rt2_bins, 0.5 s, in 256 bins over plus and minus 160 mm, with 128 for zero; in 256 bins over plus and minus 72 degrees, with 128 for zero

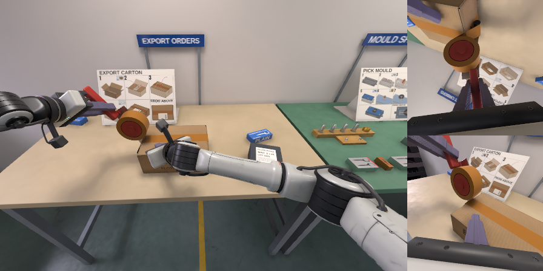R 589 203 971, 67 54 -51, 63 -78 0, 0. L 645 382 1092, 88 -18 -45, -9 85 -52, 22. Base. Head 4 38. Camera 155 6 1371, 79 5 -61, 7 -100 0

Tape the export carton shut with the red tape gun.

0 128 128 128 128 128 128 255 126 145 147 128 128 128 254 128 128 128 128 128
